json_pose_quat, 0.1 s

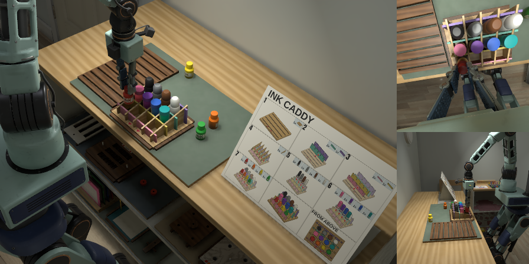R 392 116 938, 1 0 -100, 9 -100 0, 21. Base. Camera -274 -828 1910, 51 48 -71, 72 -69 5
{"arm": {"position": [0.392, 0.116, 0.938], "rotation": [0.001, -0.999, -0.045, -0.004], "gripper": 0.021}, "base": [0.000, 0.000, 0.000]}

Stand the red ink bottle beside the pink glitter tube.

{"arm": {"position": [0.392, 0.116, 0.928], "rotation": [0.005, -0.999, -0.045, -0.002], "gripper": 0.000}}
